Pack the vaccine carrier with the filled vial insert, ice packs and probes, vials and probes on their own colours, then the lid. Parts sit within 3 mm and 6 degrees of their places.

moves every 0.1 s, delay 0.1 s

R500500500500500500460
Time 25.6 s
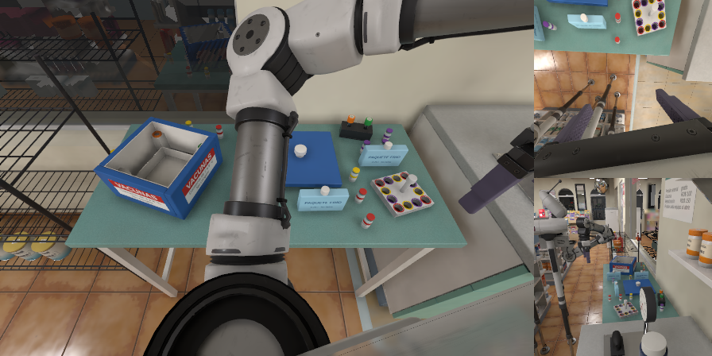C552 R579567292500600500596500527110e504540329 E484552

R499505504500498500460
R499512510500496500460
R497525523500491500500
R495539537500485500460
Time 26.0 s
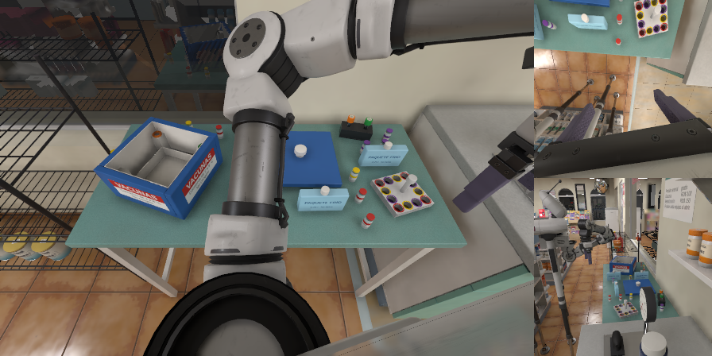C552 R579572297500600501594500534089e500543331 E484552

R493548550500479500460
R492551559500475500470
R491553563500473500500
R491553564500473499500
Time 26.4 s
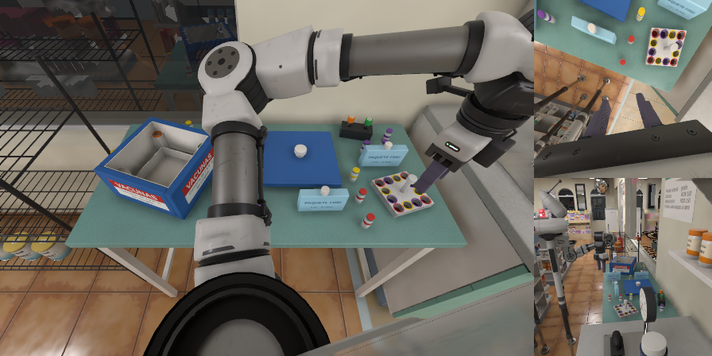C552 R575594321499600500576501565045e488554335 E484552

R491553559501476499500
R492553551501479500500
R495552538500484500500
R498549523500490500500
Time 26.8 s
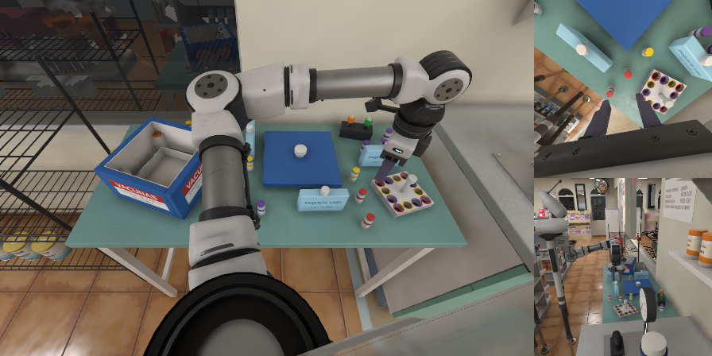C552 R572618343500600499552501585045e482566336 E484552

R499542511501495500500
R500533503
R500521500
R501511500
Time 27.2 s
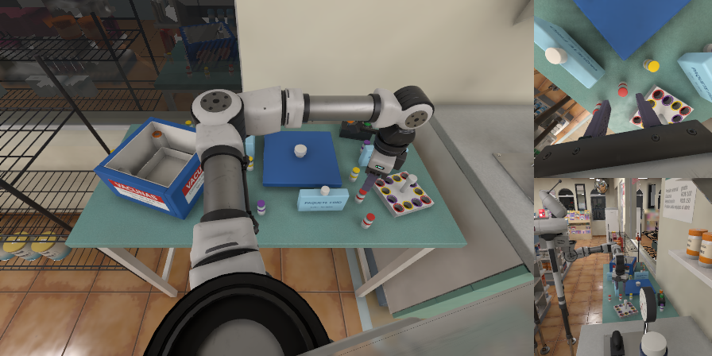C552 R571633346500600500549500587045e482572337 E484552

R501505500
hold
R500500500
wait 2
R500503500
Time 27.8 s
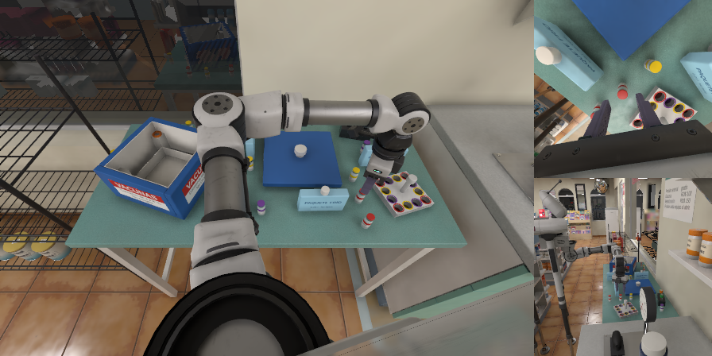C552 R572634346500600500549500587045e482573337 E484552

R499509499
R499517499e498511500
R499523500e499516501
R500521500
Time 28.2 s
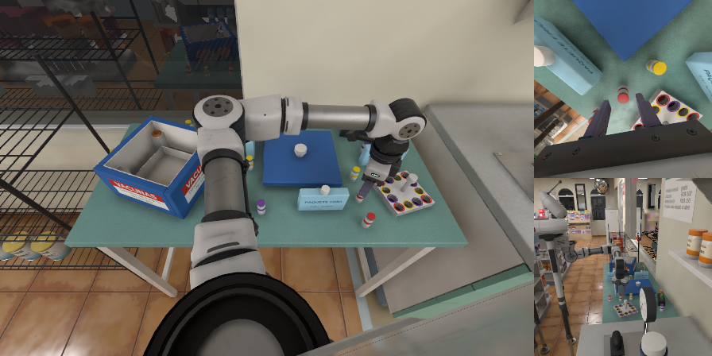C552 R571640345500600500549500587045e481577337 E484552

R501515500500500500468
R500510500
R500504500
hold
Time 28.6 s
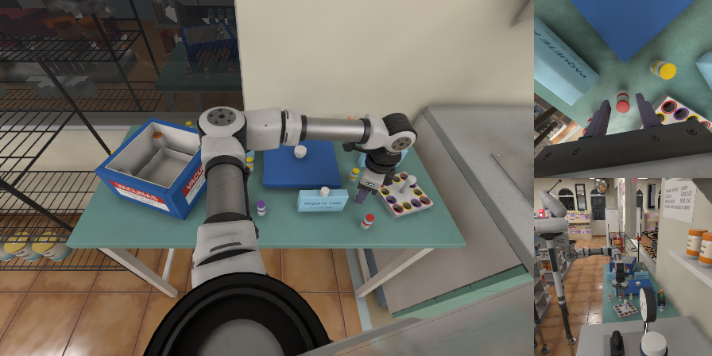C552 R571646345500600500549500587045e482581337 E484552

hold
R500500500
hold
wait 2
R500493500
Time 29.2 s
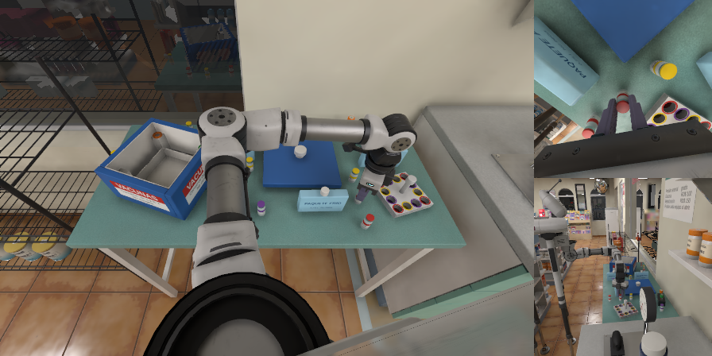C552 R572646345500600500549500587021e482581337 E484552

R500485500
R501480501
R504479503
R512485508
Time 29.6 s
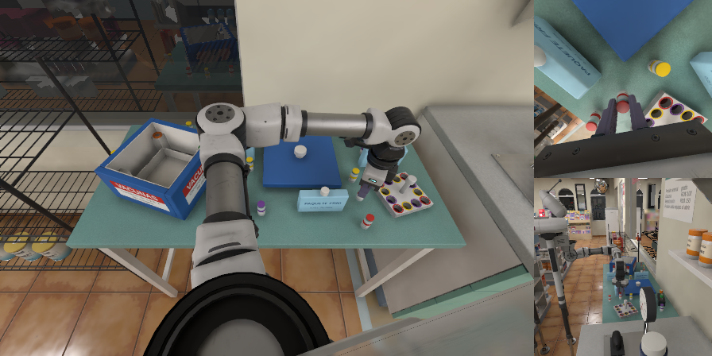C552 R572640346500600500549500587021e482577337 E484552

R521494515
R531499521500499500500
R535500525
R530500521
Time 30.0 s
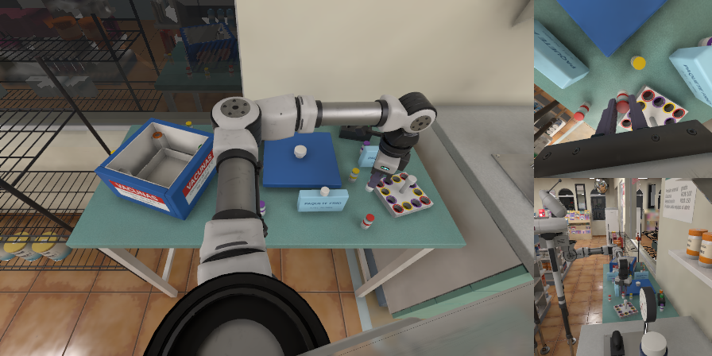C552 R582637353499600499548501588021e496576339 E484552

R521501515
R511503508501499499500
R504506503
R501507501500500500500
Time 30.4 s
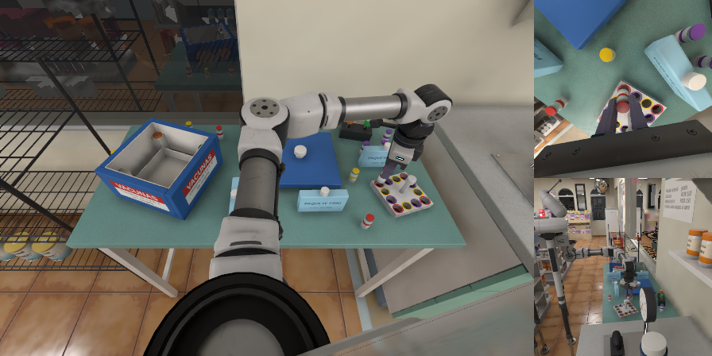C552 R590638359500600500547500588021e502577339 E484552

R500505500
R500503500
hold
hold
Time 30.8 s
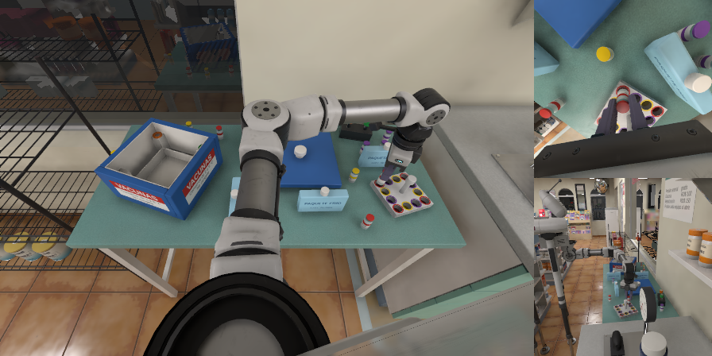C552 R590640359500600500547500588021e502578339 E484552

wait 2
R499501500
R499503500
R500505500
R500506500
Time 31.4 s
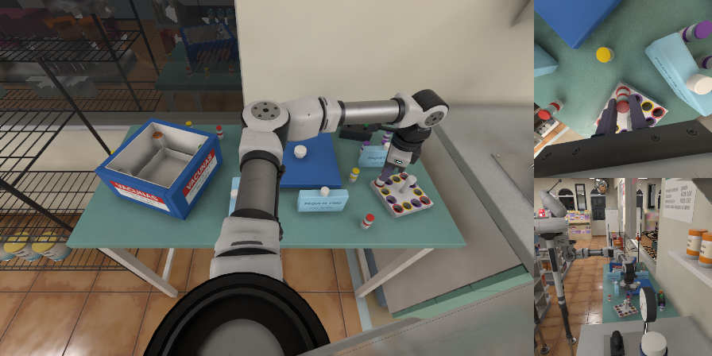C552 R590641359500600500547500588021e502578339 E484552

R500506500
R500506501
R500505500
R500505500
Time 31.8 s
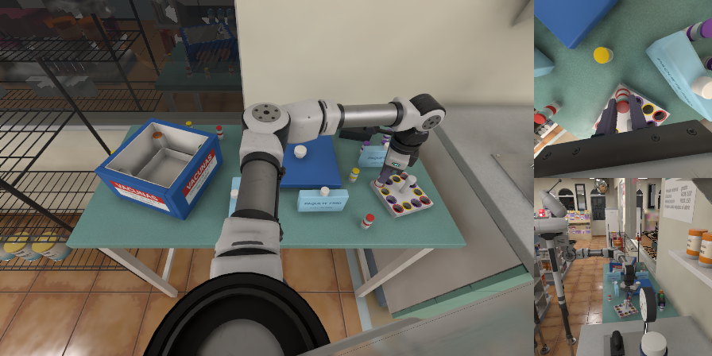C552 R590643359500600500547500588021e502579339 E484552

R500505500
R500504500
R500502500500500500510
hold
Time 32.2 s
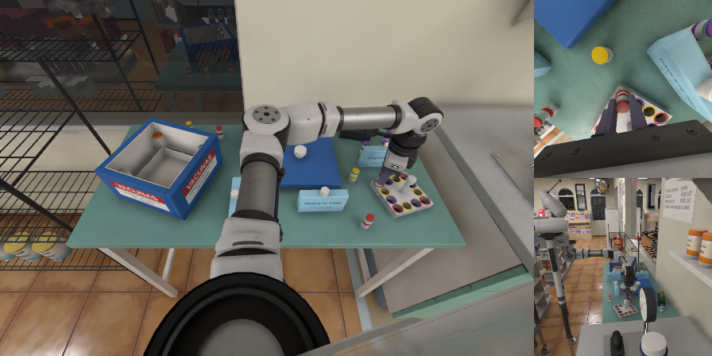C552 R590645359500600500547500588021e502580339 E484552

hold
hold
hold
hold
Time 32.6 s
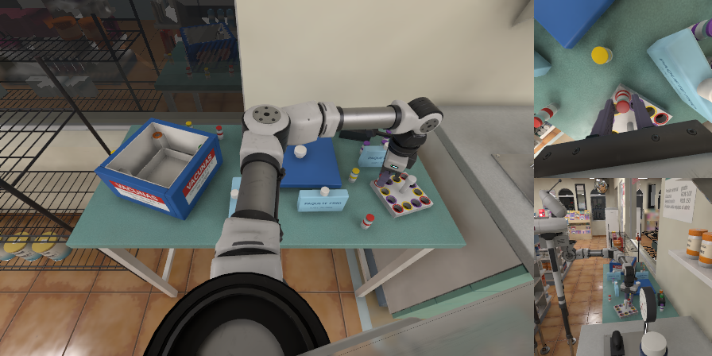C552 R590645359500600500547500588031e502580339 E484552

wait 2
R500494500
R500486499
R498479495
R494477490
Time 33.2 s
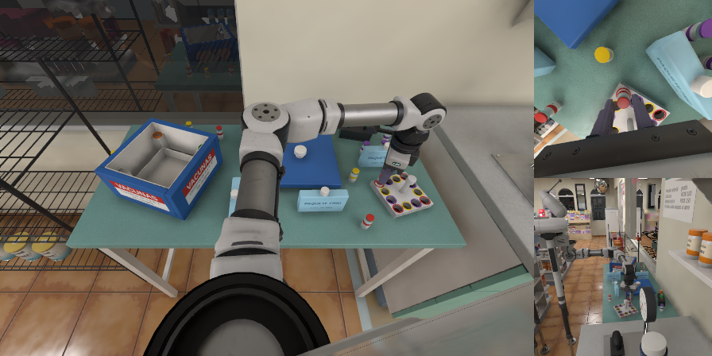C552 R590640358500600500547500588031e501578339 E484552

R488483480
R483492469500500500513
R477497458
R473499452e471502498
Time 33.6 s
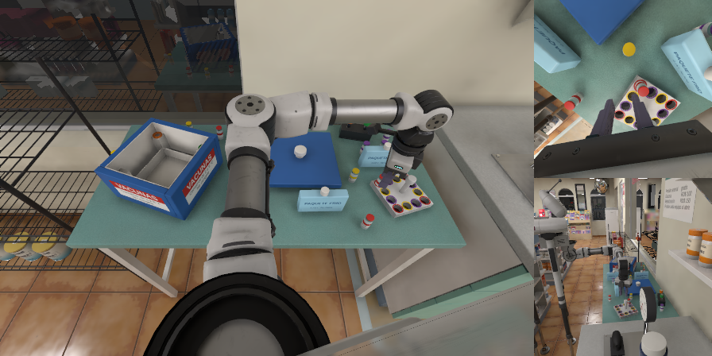C552 R582635345500600500548500588031e492574338 E484552

R474500453e474501497
R478501459e479500497
R484500470
R490500481
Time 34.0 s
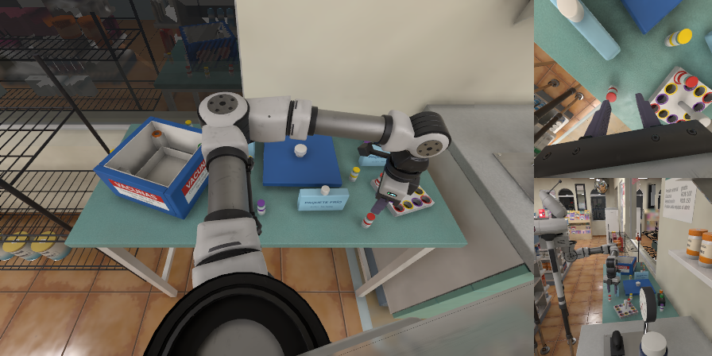C552 R573634328500600500548499588044e483573337 E484552

R495504490
R498506497
R500506500
R500504500
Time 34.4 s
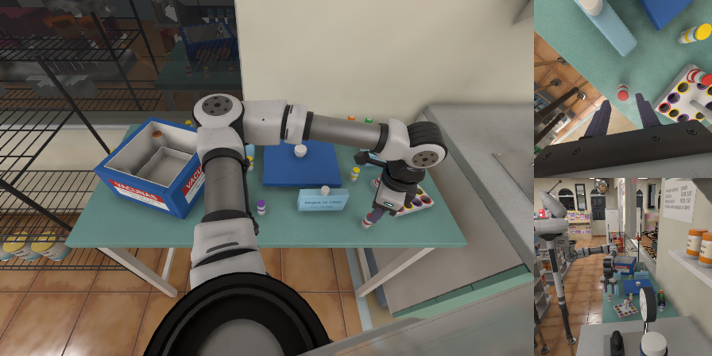C552 R571636325500600500547500588044e482574337 E484552

R500502500
R500501500
hold
hold
R500505500
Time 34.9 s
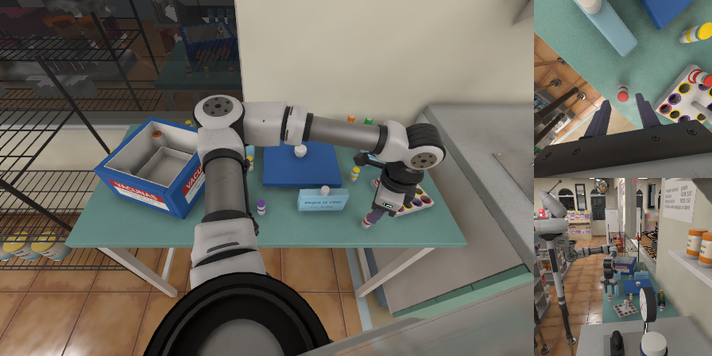C552 R571636325500600500547500588044e482574337 E484552

R500510500
R500515500
R500517500
R500515500
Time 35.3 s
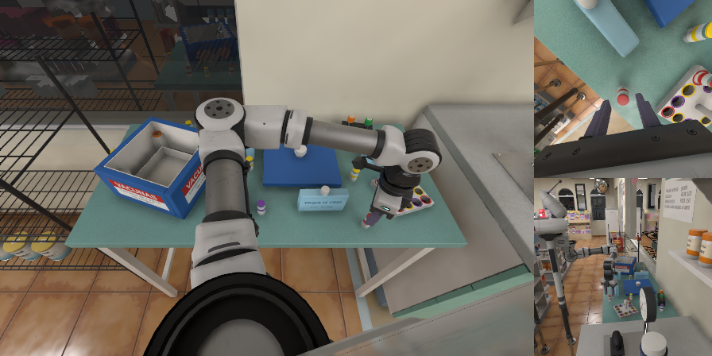C552 R571641325500600500547500588044e482577337 E484552

R500510500500500500469
R500505500
R500502500
hold
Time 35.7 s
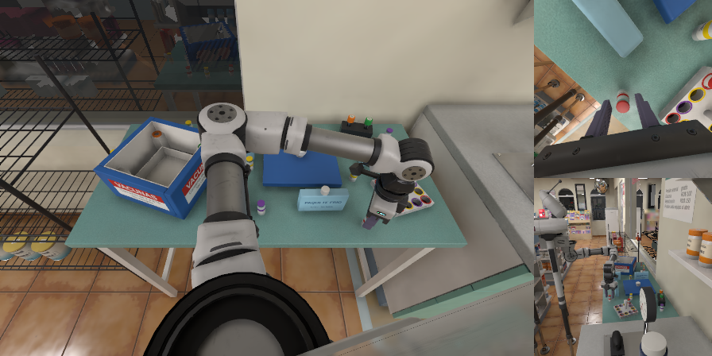C552 R571645325500600500548500588027e482579337 E484552

hold
hold
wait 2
R500494500
R502487501
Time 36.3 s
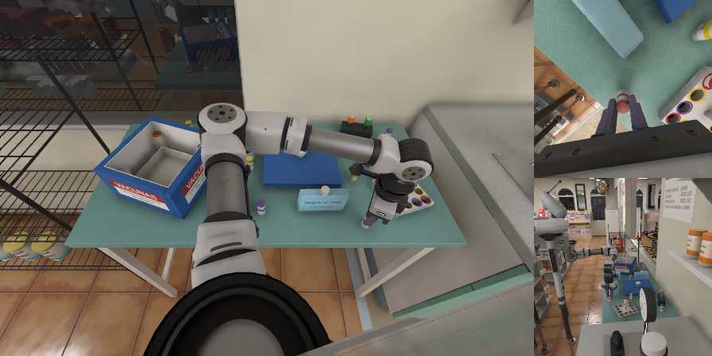C552 R571645325500600500547500588021e482578337 E484552

R508480503
R515478507
R527484512
R538493516
